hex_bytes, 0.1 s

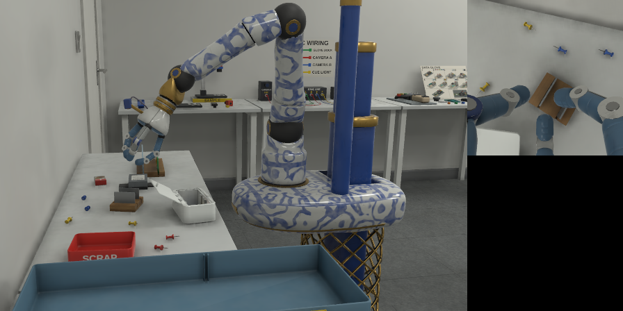R -269 307 1309, -51 82 -27, -1 31 95, 27, tips 0 -26 146, 17 9 145, -17 9 145. Base. Camera 451, 0 22 97, 100 -1 0

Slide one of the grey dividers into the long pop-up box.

800800800800800800C58800800800800800800800800800800800800
